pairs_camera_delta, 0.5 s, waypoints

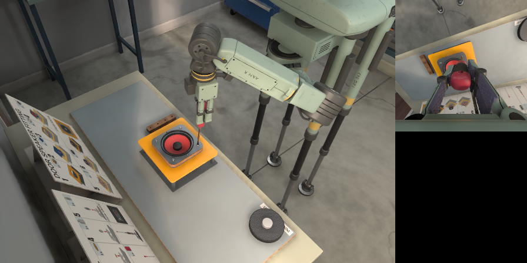R 11 -54 948, -2 62 78, 34 74 -58, 28. Base. Camera 921, 0 -66 -75

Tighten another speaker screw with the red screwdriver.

position x=+0 y=-5 z=-6 rotation rx=+4.9 ry=-41.8 rz=-48.5 grip=-9 | base forward=+0 left=+0 turn_left=+0.0
